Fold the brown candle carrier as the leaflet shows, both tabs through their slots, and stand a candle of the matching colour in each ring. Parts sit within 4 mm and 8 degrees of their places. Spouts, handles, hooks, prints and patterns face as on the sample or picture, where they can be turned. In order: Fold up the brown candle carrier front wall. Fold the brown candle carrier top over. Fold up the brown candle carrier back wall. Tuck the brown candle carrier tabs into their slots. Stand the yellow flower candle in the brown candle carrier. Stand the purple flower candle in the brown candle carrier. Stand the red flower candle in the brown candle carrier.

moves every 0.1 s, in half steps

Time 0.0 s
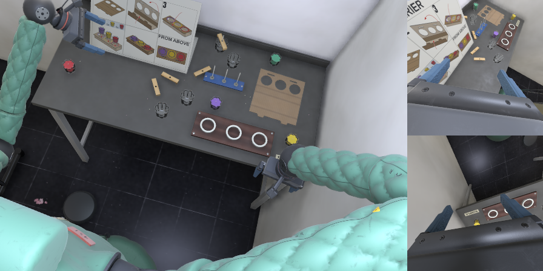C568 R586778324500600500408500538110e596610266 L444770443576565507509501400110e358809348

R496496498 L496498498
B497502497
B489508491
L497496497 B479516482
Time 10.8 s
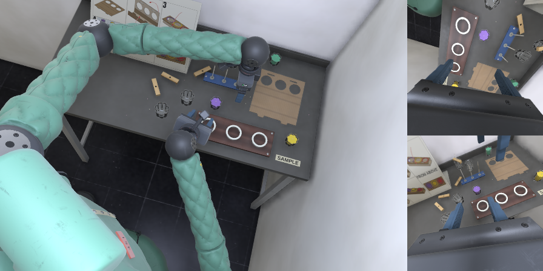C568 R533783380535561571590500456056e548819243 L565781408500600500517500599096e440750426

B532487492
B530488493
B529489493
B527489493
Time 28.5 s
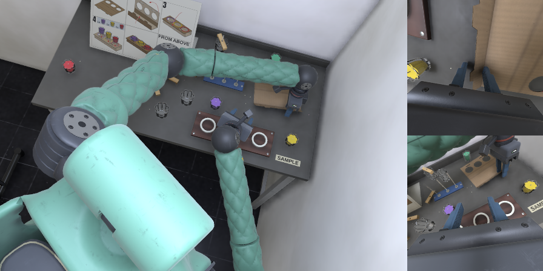C568 R569800390541562567586500448056e574820243 L623835413501599486525513596036e496767421

L493500472518502499500
L493502472517504501500
L495502478515504500500
L497502479513502501500
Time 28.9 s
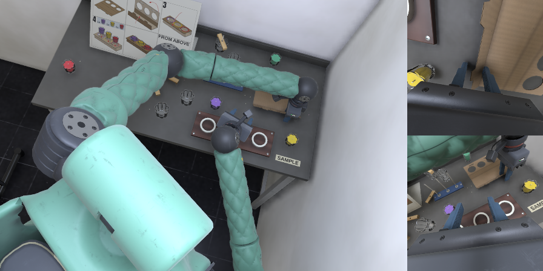C568 R569800390541562567586500448056e574820243 L621836408500600498527502596036e496767421

hold
L499500493
hold
L499498497501500498493
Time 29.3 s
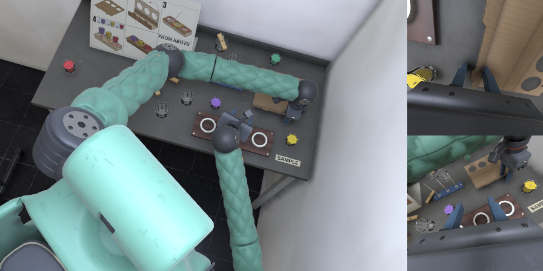C568 R569800390541562567586500448056e574820243 L621836407500600500527500596036e496767421

hold
L500498500500500500500
hold
L500496500500500500494
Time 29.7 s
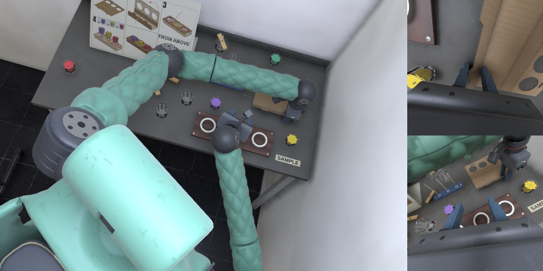C568 R569800390541562567586500448056e574820243 L621836408500600500527500596023e496767421

L502492501
L501492503500500500492
L502490505
L502494505500500500493
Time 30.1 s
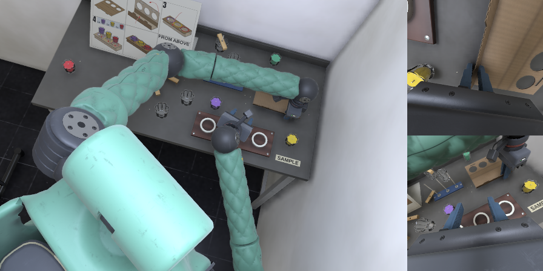C568 R569800390541562567586500448056e574820243 L622835409500600500527500596006e496767421

L502492505500500500493
L501496503500500500495
hold
L499498497
hold
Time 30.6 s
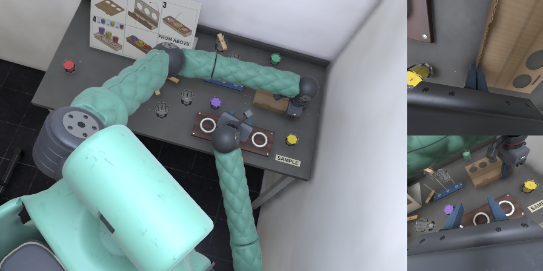C568 R569800390541562567586500448056e574820243 L622834410500600500527500596001e496766421

hold
L495498496500502500500
L493496492500506500500
L487496490500512500500
L484496488500518500500
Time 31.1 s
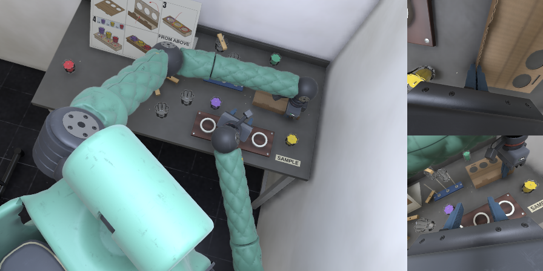C568 R569800390541562567586500448056e574820243 L621834409500600500532500595001e495766422

L476496485500524500500
L471496482500528500500
L468496483499530502500
L467496485499532502500
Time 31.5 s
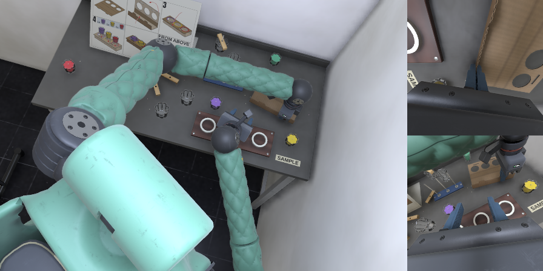C568 R569800390541562567586500448056e574820243 L615834406500600500550500587001e490765424

L470498488500532500500
L469498490500532500500
L469498495500532500500e487488514
L469496497499534502500
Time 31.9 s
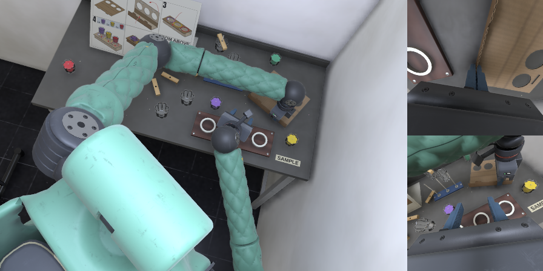C568 R569800390541562567586500448056e574820243 L609834405501600500568499573001e485763428

L470496499499532502500
L471498500500532500500
L472498503500532500500
L472498507499532502500
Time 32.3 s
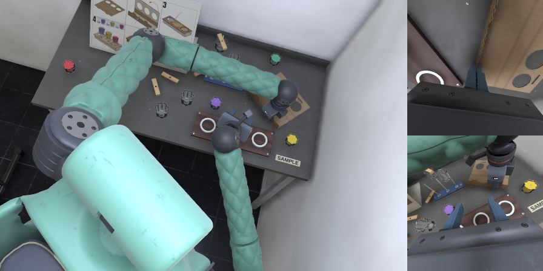C568 R569800390541562567586500448056e574820243 L602834405501600500584499555001e480761431

L474496508499532502500
L475496511502532501500
L478498514502532501500
L480498515500532500500
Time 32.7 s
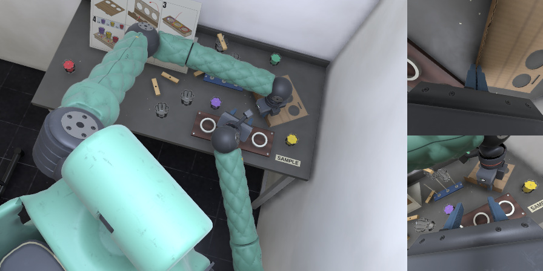C568 R569800390541562567586500448056e574820243 L597834408500600501594500533001e475758434

L481498518500532500500
L481496518500532500500
L482496520499532502500
L485498524499532502500
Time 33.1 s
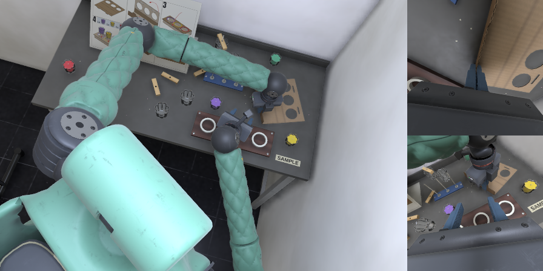C568 R569800390541562567586500448056e574820243 L593834413500600500599500510001e471755436

L488498525502532501500
R501498498 L488496525502532501500
R505504504 L489496528500532500500
R510512511 L492498532500532500500e503482508
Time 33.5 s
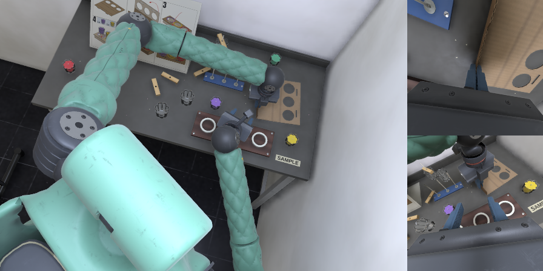C568 R569801391541562567586500448056e574820243 L591834419500600500599500486001e469752438

R520524524 L494498532500532500500
R531536538 L496496533500532500500
R541552554e505492531 L498498532502532501500
R548562564e503492537 L501498531502530501500
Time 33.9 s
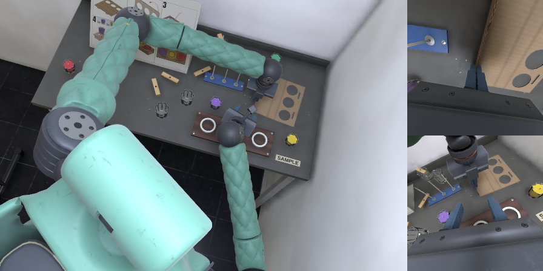C568 R576809400541562567585500448056e575819247 L590834426500600500593500463001e468748440

R548564564 L501498527500526500500
R542562557 L501498522500520500500
R532558546 L500498515502514501500
R522554530 L498498508502508501500
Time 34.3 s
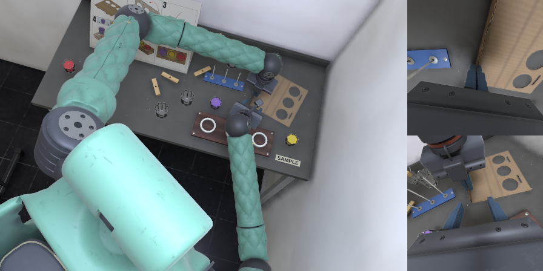C568 R585823412541562567585500448056e577818253 L591834432500600500586500449001e468747441

R512540517 L499496502
R507526510
R503508503
Re493500510
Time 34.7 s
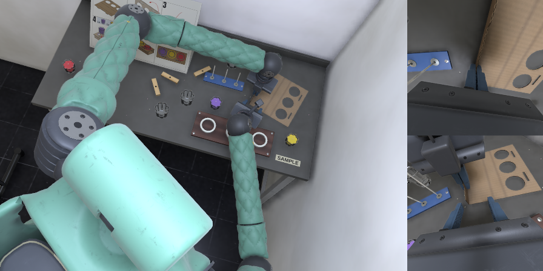C568 R587829415541561567586500448056e577817254 L590834432500600500585500448001e468746441

hold
hold
R506506505
R515514516
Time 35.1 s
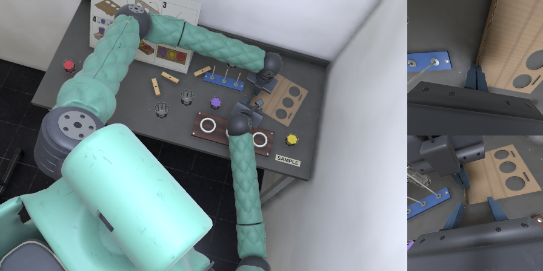C568 R587830416541562567586500448056e576817255 L590834432500600500586500448001e468746441

R518516517
R517516515 L499498497500502500500
R515514507
R509512500
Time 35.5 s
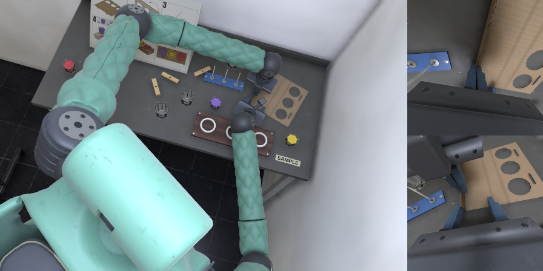C568 R591834419541562567586500448056e577816257 L591834432500600500585500447001e468746441

R504512495
R503514495 L499496497
R503516495
L499496497499500502515
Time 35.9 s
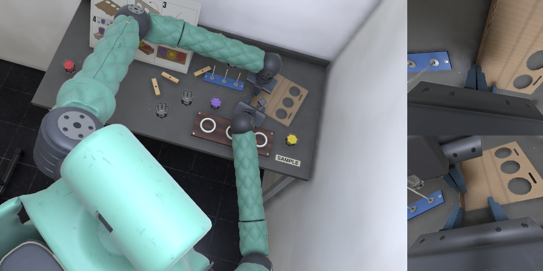C568 R591835419541560568586499448056e577816257 L590835432501600500585500448001e468747440

hold
hold
hold
L501496498
hold
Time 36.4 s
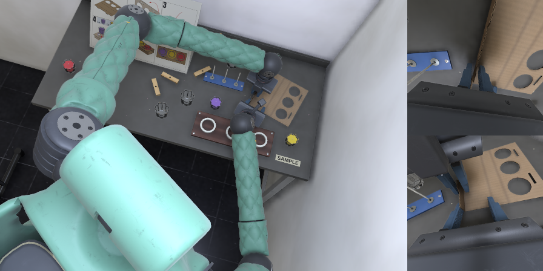C568 R591835419542560568586499449056e577816257 L590834432500600500585500448016e469747440

L501496498
hold
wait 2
R503514497498502504497 L501482498
L501464498
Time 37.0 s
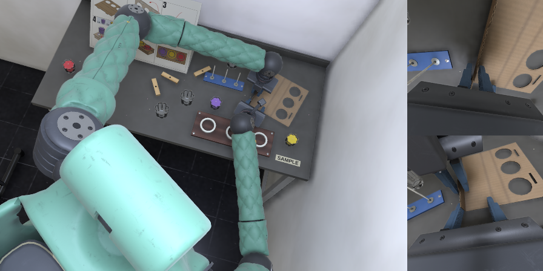C568 R591835420542560568586499448054e577816257 L591832432500600500585500448016e469746441

R503514495 L503442495
L509434484
L539458463
L569494437502502501500
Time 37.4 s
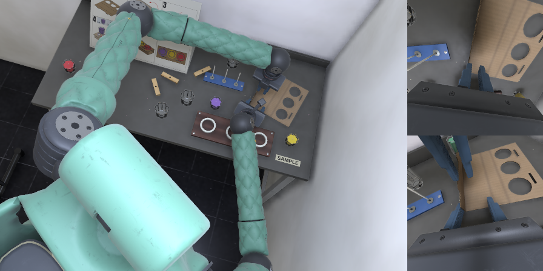C568 R591835420542560568585499448054e577816257 L596823427500600500585500448016e471743442

R505514494 L584516422e596524467
L588518419500502500484e598522464
L585518420e596524458
L582518421e594526453
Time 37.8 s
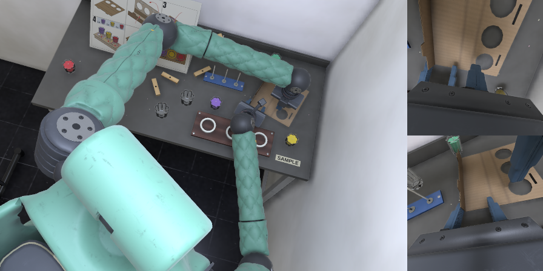C568 R592835419542560568586499448054e577817257 L614828411499600500585500447000e490747435

L579518424501502498500e593522450
L570516433
L552520449
L529526471
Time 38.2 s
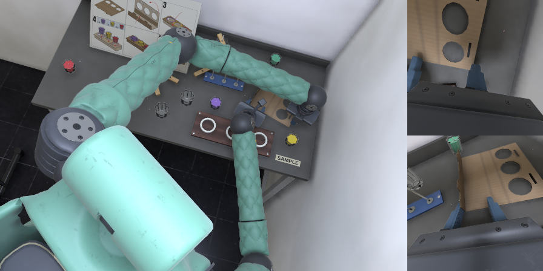C568 R592835419542560568586499448054e577816257 L627833399500600500584500446000e506751426

L509530489
L499528497
L491516505
L486504507500500500500
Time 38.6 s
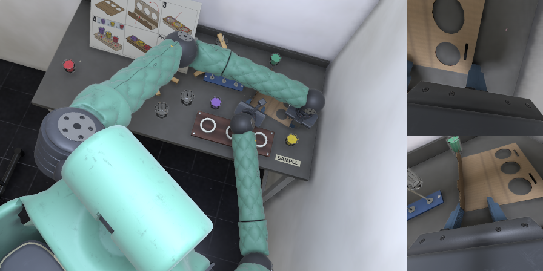C568 R592835419542560568585499448054e577816257 L628837399500600500584500446000e507754424

L487500505494500504500
L487500505489500510500
L489498506485500513500
L489496506485500513500
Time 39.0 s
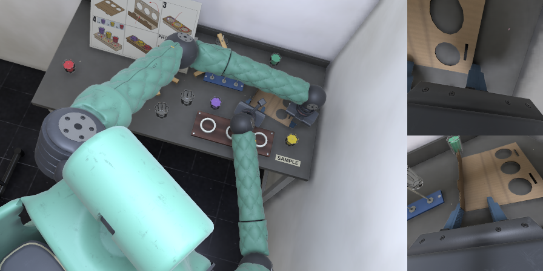C568 R591835419542560568586499448054e577816257 L627837399496600492584499446000e507754423

L489488506491500509500
L489480506
L486472507
L485466509
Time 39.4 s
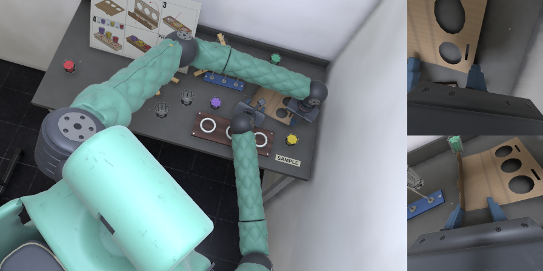C568 R591835420542560568586499449054e577816257 L626833399494599488584499446000e507754424

L479464512
L473464516
L463464523
L454466529e471480524
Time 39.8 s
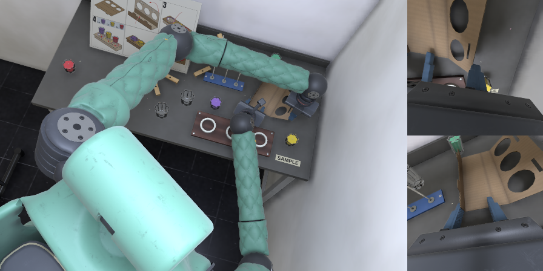C568 R591835420542560568586499449054e577816257 L622824402494599488584498446000e502750428

L441472537e458480529
L432486542e450488528
L433498540e447494524
L443508533
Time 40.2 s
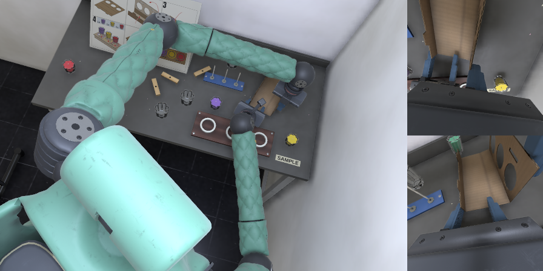C568 R591835420542560568586499448054e577817257 L609821411493599488584500446000e491747435

L466526515
L493538501
L511546490
L513544491
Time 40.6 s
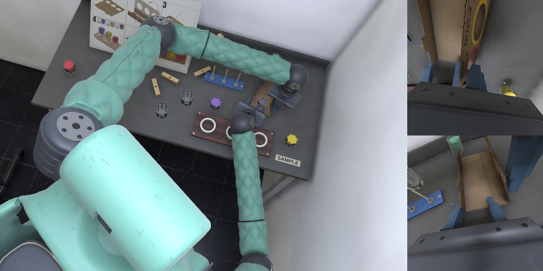C568 R591835419542560568586499448054e577816257 L608830411492599488584500446000e489750434

L505522494
L499496497
L490480502
L483476508
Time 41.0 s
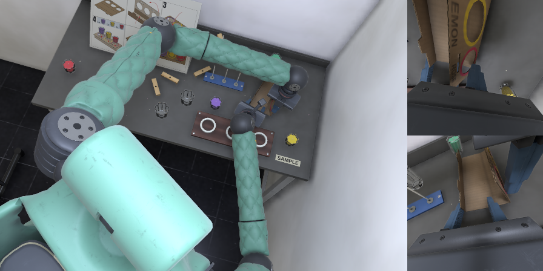C568 R591835419542560568586499448054e577817257 L607830411493599488584500446000e489750434

L477478511
L474480514
L471484515
L468490516
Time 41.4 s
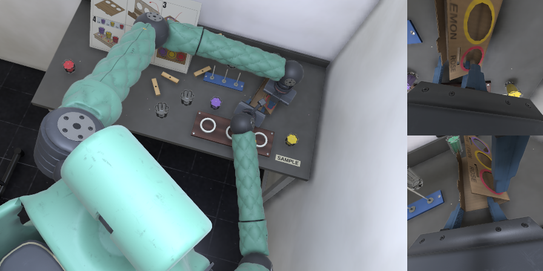C568 R591835419542560568586499448054e577817257 L602827414493599488584500446000e483749436

L468498516
L468502516
L471506515
L470506517
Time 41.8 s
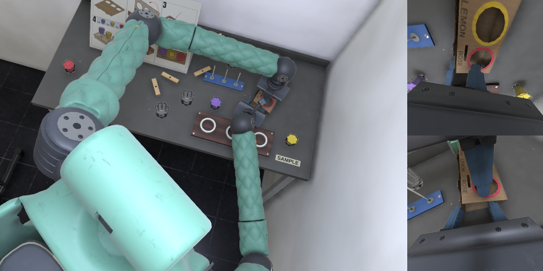C568 R591835419542560568586499448054e577816257 L596828418493599488584500446000e477748438

L465500519e479494508
L456498524e468490512
L450496528
L453496525
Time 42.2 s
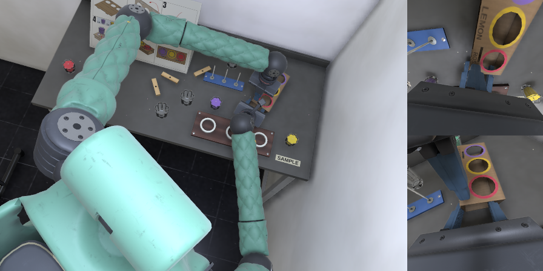C568 R591835419542560568586498448054e577817257 L587827423493599488584500446000e469746441

L471504515
L492512503
L502512496
hold
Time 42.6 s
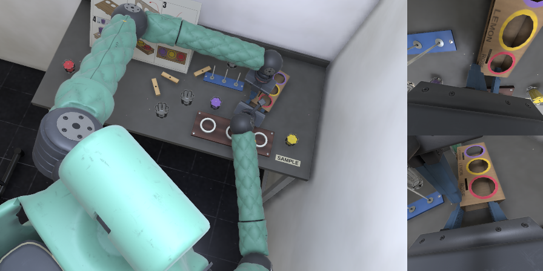C568 R591835419542560568586499448054e577817257 L585828425493599488584500446000e466746441

hold
L501506498
L501510498
R503514495497500505500 L501512498
L501512498
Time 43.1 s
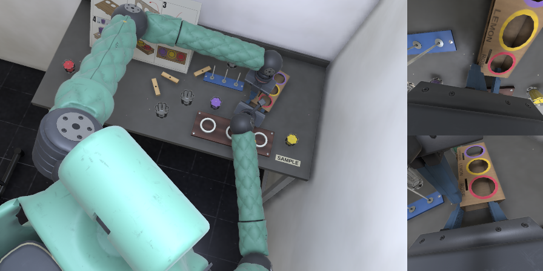C568 R591835419542560568586499448054e577817257 L585829425493599488584500446000e467746441

hold
hold
L502514496
L502516496
L502518496
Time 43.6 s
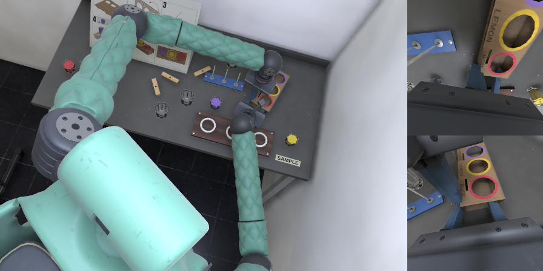C568 R591835419542560568586499448054e577817257 L585829425493599488584500446000e467747441

L502520496
hold
L500520496
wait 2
L499522493
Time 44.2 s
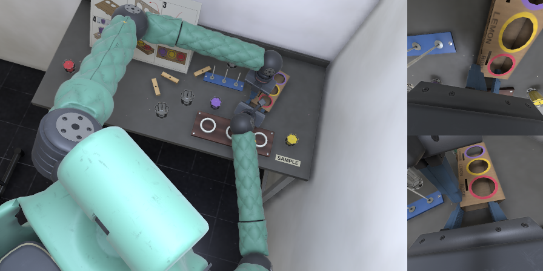C568 R591835419542560568586499448054e577817257 L586829425493599489584500446000e467747441

L499524493
L497526492
L497528492
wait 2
L498518490
L499508488
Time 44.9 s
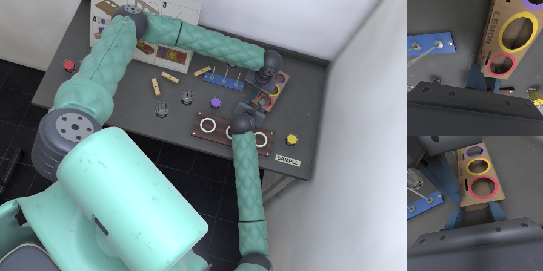C568 R591835419542560568586499448054e577817257 L585829425493599489584500446000e467747441

L501498489
L504492491
L513490486
L523492480
